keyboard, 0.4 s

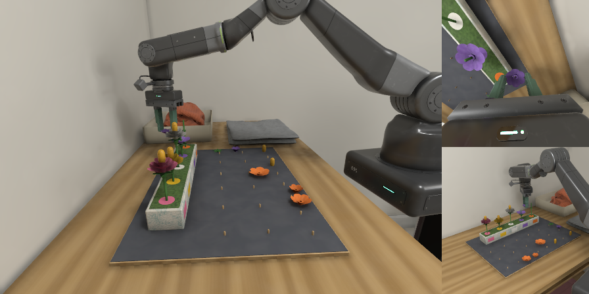R -180 187 746, 0 100 0, -91 0 42, 42. Camera 309, -1 33 95, 100 3 0

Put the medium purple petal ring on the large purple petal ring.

> d13 r16 s23 e16 x1
